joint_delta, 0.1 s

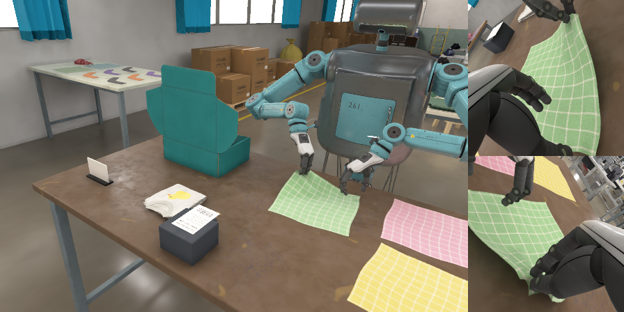R joints 39 45 -52 129 37 -70 26, 410 -118 874, 2 1 -100, 76 65 3, 0, tips 16 39 125, 24 51 126, 5 48 126. L joints 64 40 -89 128 25 -68 54, 388 61 850, 5 3 -100, -77 64 -2, 61, tips 14 -8 124, 22 -85 125, 4 -84 125. Torso joints 300. Base. Camera 1413 230 1395, -76 -50 -42, -56 83 3

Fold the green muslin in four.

Rt501522491i496487494m500492496 L492496497496490501503499t501499500i499501500m500500501 B500500500
